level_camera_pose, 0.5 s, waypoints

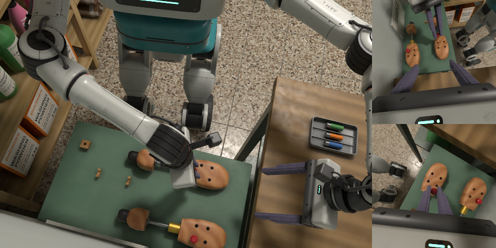R 52 822 199, 26 97 4, 11 1 -99, 18. L 212 745 128, -56 81 14, 23 0 97, 94. Base. Camera 907, 3 93 37, 100 -4 0
R513705300526597504511501401018 L553686282444581514523500597094 B500500500

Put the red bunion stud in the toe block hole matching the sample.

R517707298526597501502500400000 L553686282443581514523500597094
